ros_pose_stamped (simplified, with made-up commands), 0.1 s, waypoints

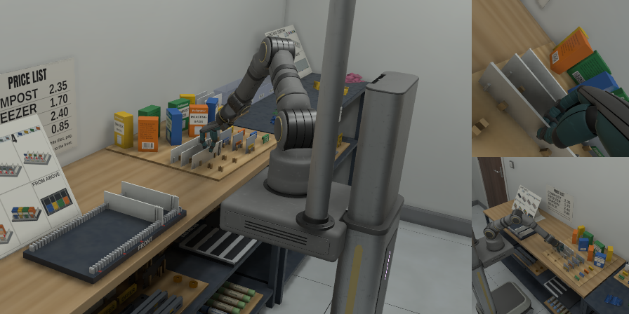R 485 -324 52, 0 -7 -100, 100 -4 0, 0, tips 12 32 104, 17 44 104, 4 44 104. Base. Camera -396 1326 757, 40 -84 -36, -89 -45 6
pose: {position: {x: 0.4848, y: -0.3237, z: 0.0517}, orientation: {x: 0.720, y: 0.693, z: -0.024, w: 0.026}}
gripper: {position: 0.0000}
thumb: {thumb_x: 0.0120, thumb_y: 0.0320, thumb_z: 0.1045}
index: {index_x: 0.0174, index_y: 0.0439, index_z: 0.1043}
middle: {middle_x: 0.0044, middle_y: 0.0439, middle_z: 0.1037}
base: {forward: 0.0000, left: 0.0000, turn_left: 0.000}

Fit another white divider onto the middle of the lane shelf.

pose: {position: {x: 0.4885, y: -0.3152, z: 0.0907}, orientation: {x: 0.720, y: 0.693, z: -0.024, w: 0.022}}
thumb: {thumb_x: 0.0121, thumb_y: 0.0418, thumb_z: 0.1010}
index: {index_x: 0.0170, index_y: 0.0375, index_z: 0.1016}
middle: {middle_x: 0.0043, middle_y: 0.0382, middle_z: 0.1004}
base: {forward: 0.0007, left: 0.0008, turn_left: 0.000}
